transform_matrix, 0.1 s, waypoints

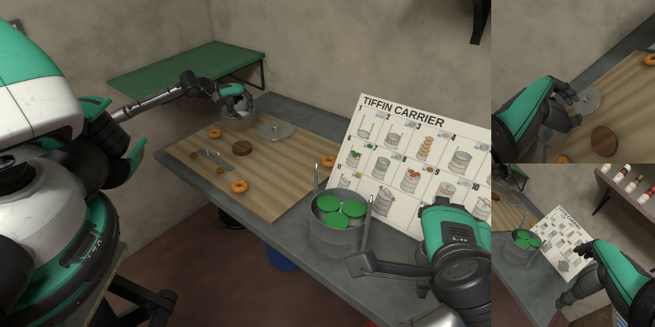R 651 38 278, 8 38 -92, 20 90 39, 96, tips 15 -12 123, 21 106 124, 4 106 125, -13 107 122, -28 104 102. L 263 665 166, 23 23 -95, -66 -68 -32, 25, tips 15 -27 124, 23 -67 125, 6 -67 125, -10 -40 66, -21 -39 60. Base. Camera 483 -313 706, -19 78 -60, 98 16 -10
right matrix: -0.977 0.197 0.082 0.651 0.213 0.901 0.378 0.038 0.001 0.386 -0.922 0.278; gripper: 0.096; thumb: 0.015 -0.012 0.123; index: 0.021 0.106 0.124; middle: 0.004 0.106 0.125; ring: -0.013 0.107 0.122; little: -0.028 0.104 0.102
left matrix: 0.712 -0.664 0.228 0.263 -0.702 -0.675 0.225 0.665 0.004 -0.321 -0.947 0.166; gripper: 0.025; thumb: 0.015 -0.027 0.124; index: 0.023 -0.067 0.125; middle: 0.006 -0.067 0.125; ring: -0.010 -0.040 0.066; little: -0.021 -0.039 0.060
base: 0.000 0.000 0.000

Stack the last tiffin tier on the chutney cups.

right matrix: -0.975 0.207 0.081 0.651 0.223 0.901 0.372 0.037 0.004 0.381 -0.925 0.277
left matrix: 0.718 -0.657 0.232 0.199 -0.697 -0.677 0.237 0.746 0.001 -0.331 -0.943 0.136; thumb: 0.015 -0.026 0.124; ring: -0.010 -0.040 0.065; little: -0.022 -0.039 0.060
